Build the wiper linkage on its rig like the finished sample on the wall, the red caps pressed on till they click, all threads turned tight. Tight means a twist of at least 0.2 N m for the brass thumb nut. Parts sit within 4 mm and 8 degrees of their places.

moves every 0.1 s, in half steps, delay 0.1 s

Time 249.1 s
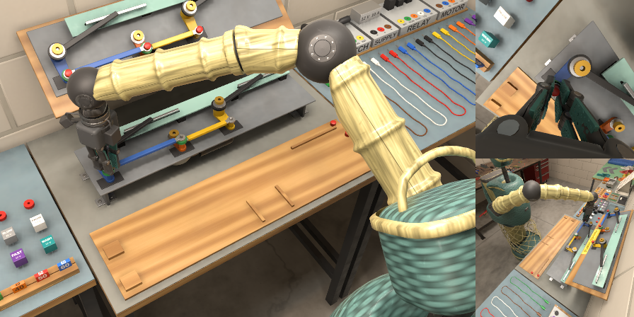C549 R429748458501600499546500589013e544657451

hold
hold
hold
hold
R502482499503500501500
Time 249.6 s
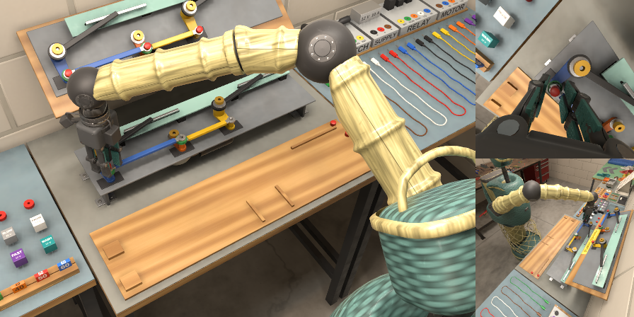C549 R429748458501600499546500589030e544657451

R508464503
R531464510
R558480522
R581490534e575476532
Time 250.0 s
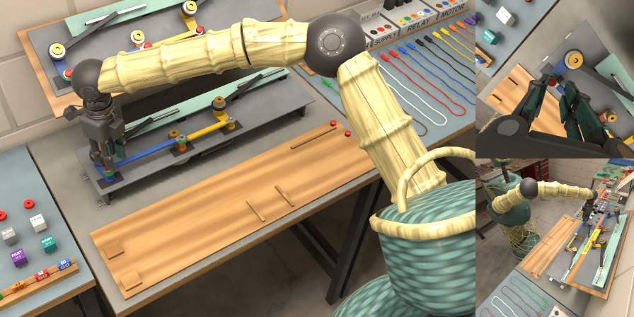C549 R435742460500600501546499589030e551651451

R596492539e589478539
R600496539e592478534
R600498539e592480529
R598500538e591484528
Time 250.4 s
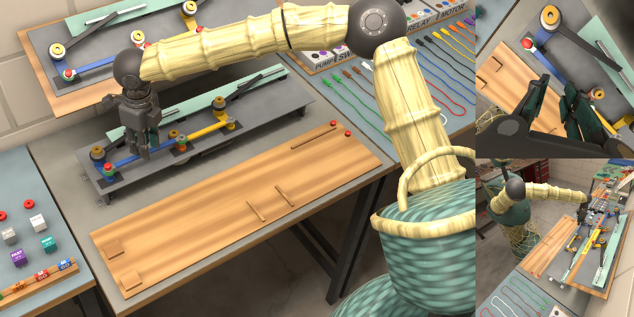C549 R454741468500600501546500589030e566647457

R598500540e590488526
R598502540e590492521
R598502538e591494519
R598500538e591496517
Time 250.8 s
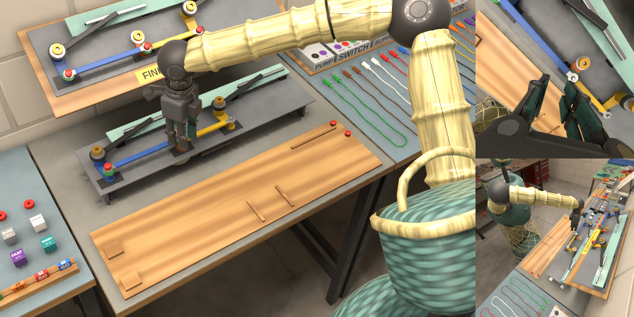C549 R475742476499600500546500589030e586644462

R598502540e592500516
R598504540e592504514
R598504540e593506512
R598504538e593508507
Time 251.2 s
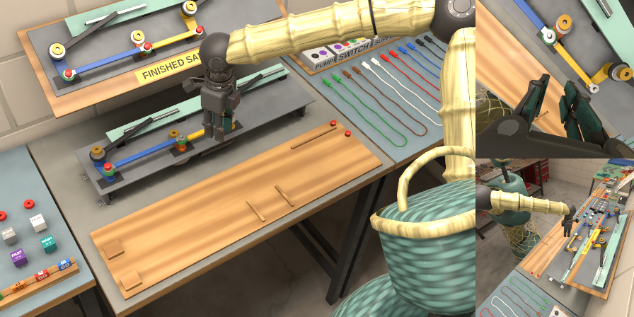C549 R500742486499600500546500589030e612645466

R598506538e592514505
R598506538e593516503
R598506538e590518502
R596508539e590522500
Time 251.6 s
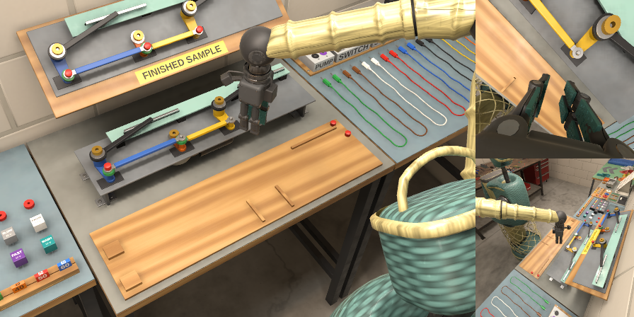C549 R521744494499600500546500589030e633648467

R598510538e591526497
R598512538e587530494
R598514540e591534493
R597516540e586538492
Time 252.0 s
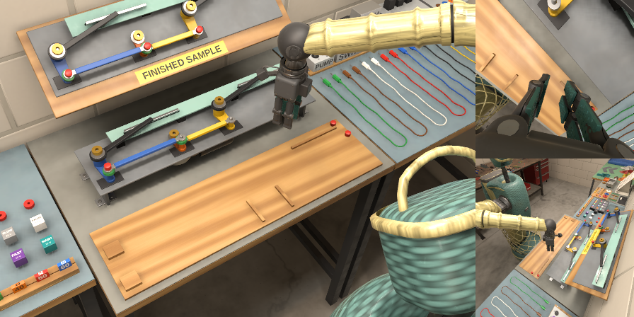C549 R543747502499600500546500589030e653656466

R596516539e583540490
R595520537e580544489
R595524537e579548487
R592528536e573550487
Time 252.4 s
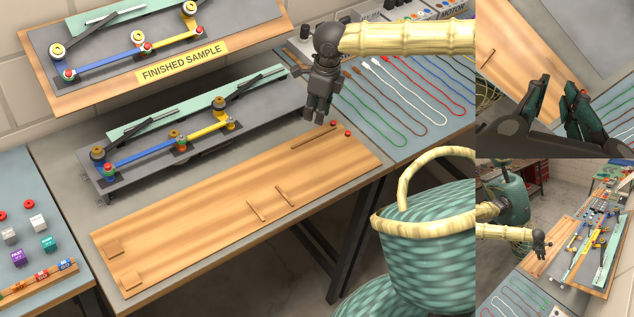C549 R561750509499600500546500589030e667663464

R585532534e566550486
R575538530e556548488
R564540526e544544491
R550544519e533540496
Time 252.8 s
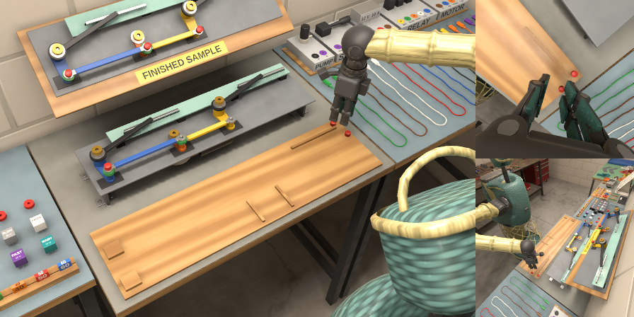C549 R579758516499600500546500589030e682674461

R535546515
R519544509
R508538503
R502520499
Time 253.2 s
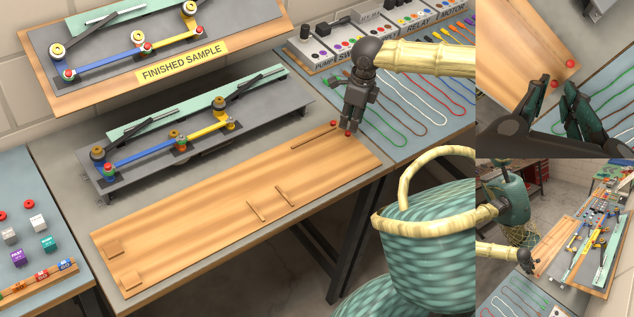C549 R586768519500600500546500589030e688682460

hold
R499498498
hold
hold
hold
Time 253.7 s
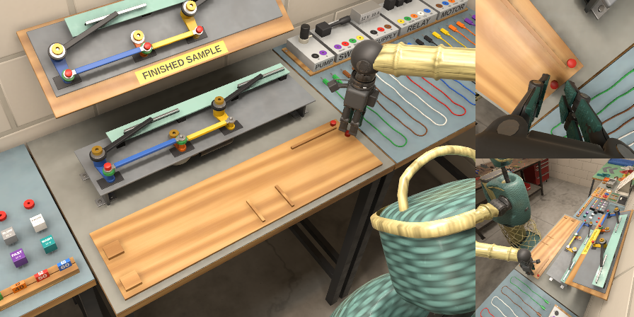C549 R586770519500600501546500589030e688682461

hold
hold
hold
R497498499
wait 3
R497516499
R496530500
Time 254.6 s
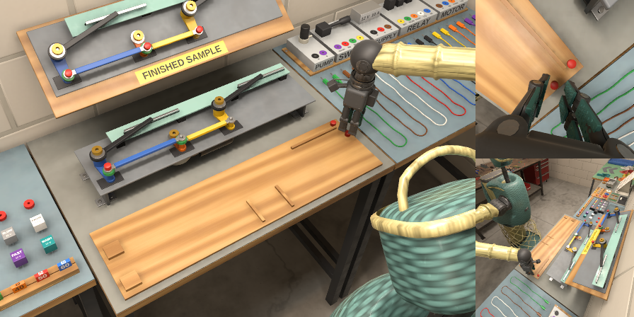C549 R586770519500600501546499589030e687682461

R496532500
R497524499e498510505
R498512496
hold
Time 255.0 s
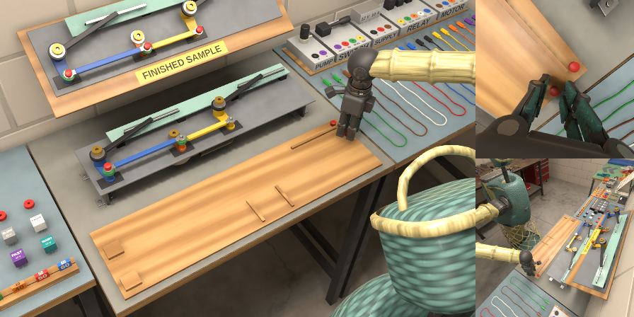C549 R585776519500600501546499589030e686683462

R499498498
R499500498498500501470
R500500500
hold
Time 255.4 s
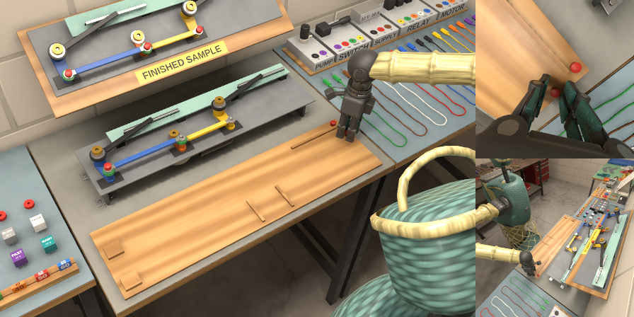C549 R585776519500600500546500589016e686684462

hold
hold
hold
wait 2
R499476498
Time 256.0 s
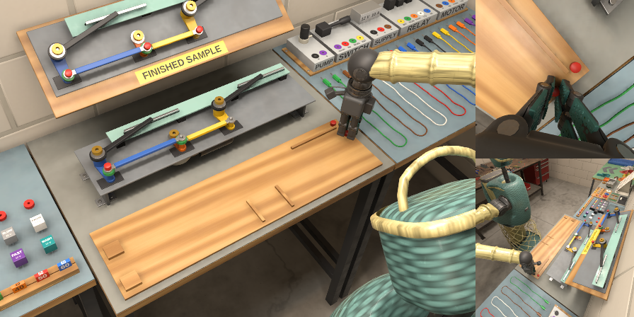C549 R585777519500600500546500589012e686684463

R497452497
R489438496e499478492
R482436493e491476495
R467436490e480468500
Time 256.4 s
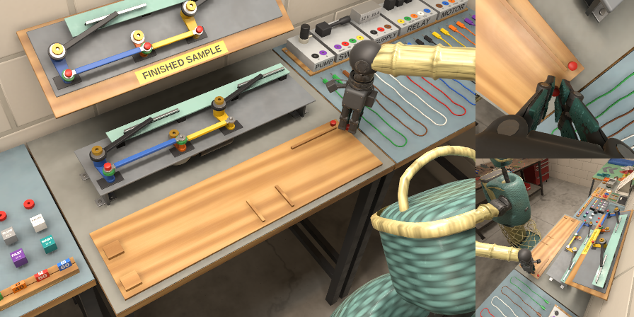C549 R585768519499600500546500589012e687681461

R457438486e469458503
R442442482e457450506
R431448478e447448508
R419454475e434446509
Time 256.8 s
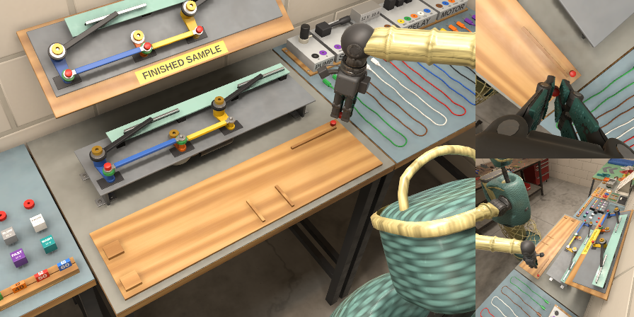C549 R575755516500600500546500589012e680672462

R406458471e424446512
R399464468e416448513
R396470467e413452512
R396474467e411458511
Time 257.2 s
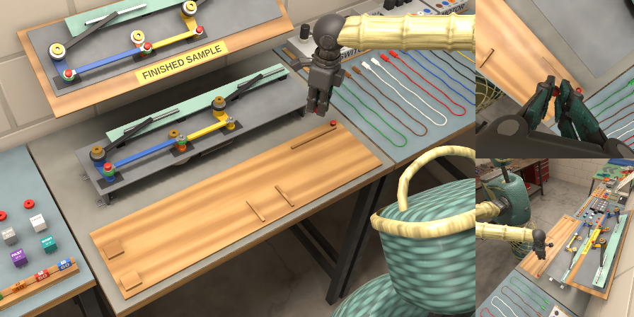C549 R556746510500600500546500589012e664660464

R396478467e410464509
R394482468e407468508
R393486466e405472507
R391490467e404476505
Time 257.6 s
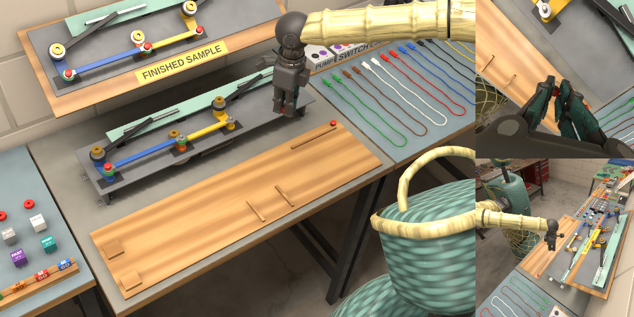C549 R530741503500600500546500589012e638650467

R394490468e403480503
R394492468e403484499
R394494468e403488497
R394496468e402494495
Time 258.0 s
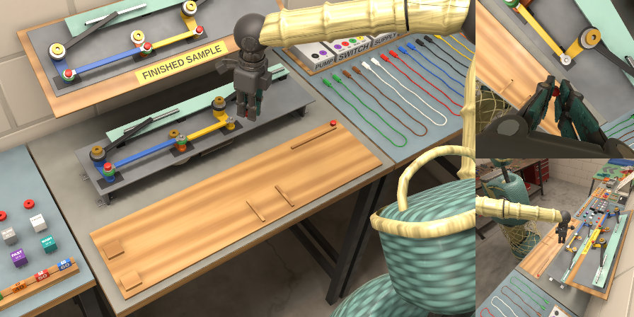C549 R510740497500600499546500589012e621647467

R391496467e401496494
R394500468e403500493
R397502469503500501500e406504489
R409508472e415510490
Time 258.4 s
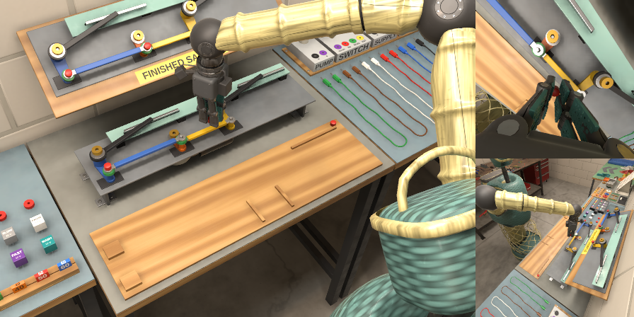C549 R487739490500600499546500589012e599645466

R427514478
R456518489
R483518497
R500516500
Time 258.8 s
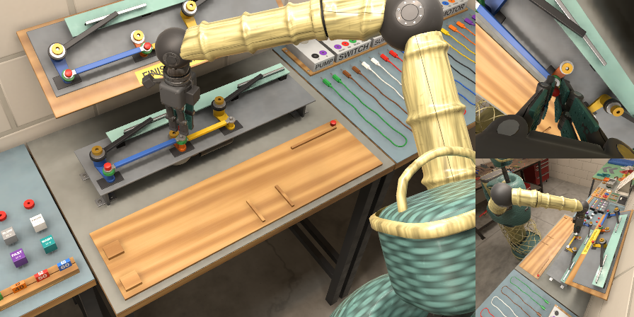C549 R471742485501600500546499589012e584648464

R503514501
R500508500
hold
hold
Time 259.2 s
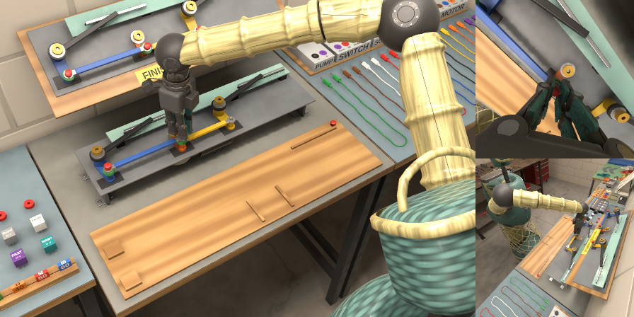C549 R470745485500600500546500589012e583648465

hold
R500500500
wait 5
R502500499
hold
R502502499498500501500
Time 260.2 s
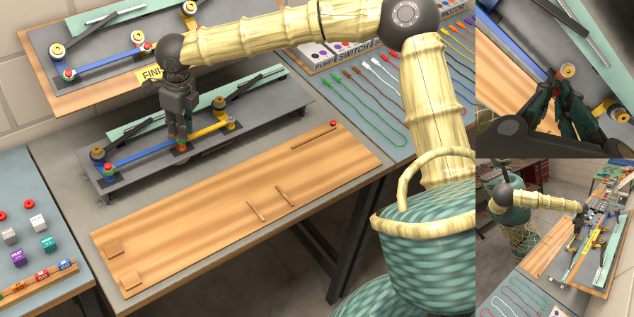C549 R471745485500600500546500589012e583648464

R500506500
R500508500
R500508500
R500508500
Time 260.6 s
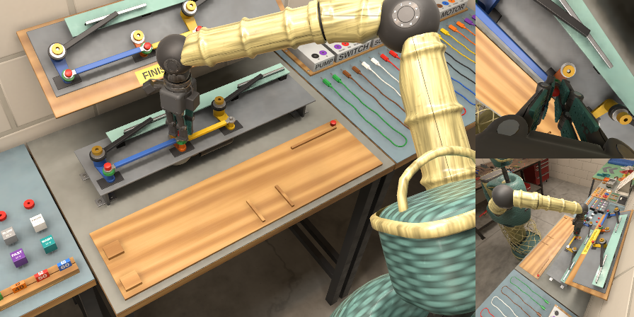C549 R471746485500600499546501589012e583649465

R500510500
R500510500
R499508498
R500500500
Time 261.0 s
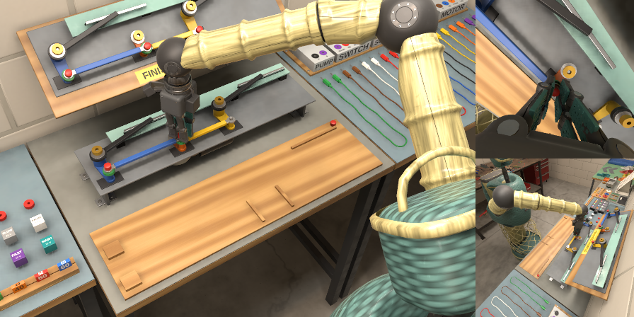C549 R471748485500600499546501589012e583650465

R500500500
hold
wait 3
R499506498
R499514498
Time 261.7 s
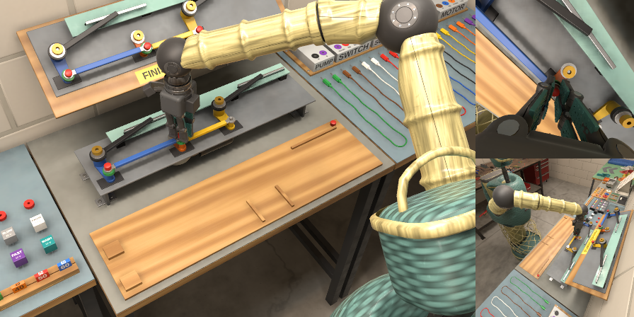C549 R471748485500600500546501589012e583650465

R499522498
R499528498
hold
hold
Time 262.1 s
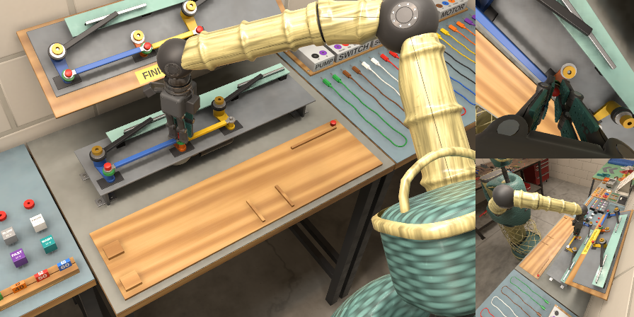C549 R471748485499600500546500589012e582649465

hold
R500518500
R500510500
R499502498
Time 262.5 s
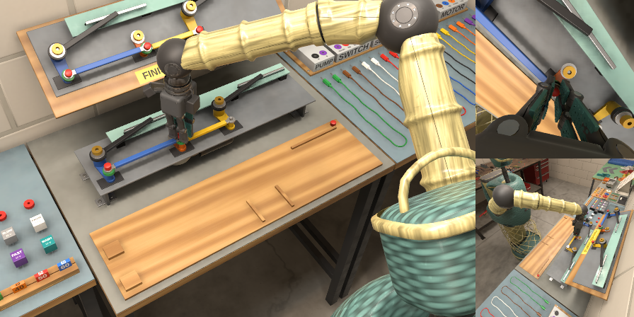C549 R471748485499600500546500589012e582649465

R499494498
R499492498
hold
hold
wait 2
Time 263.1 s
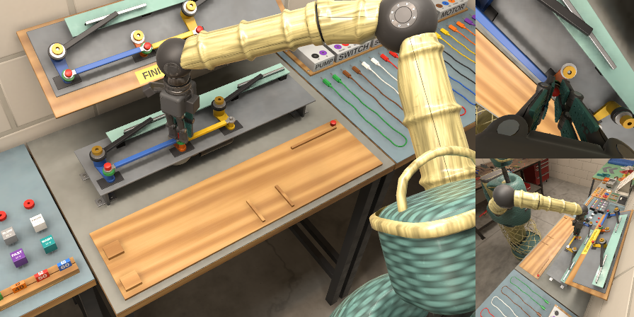C549 R471748485500600500546500589012e582649465

R499498498
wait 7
R500500500500500500518
hold
hold
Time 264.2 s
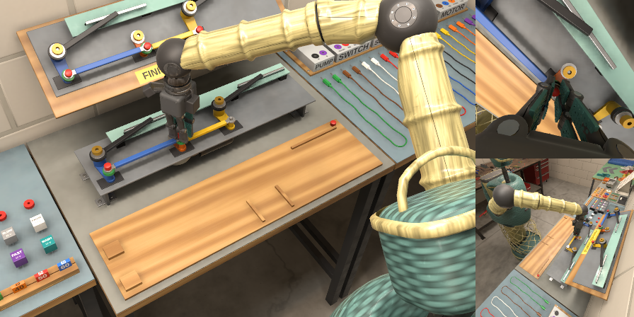C549 R471748485500600500546500589024e582649465

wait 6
R502500499
hold
hold
hold
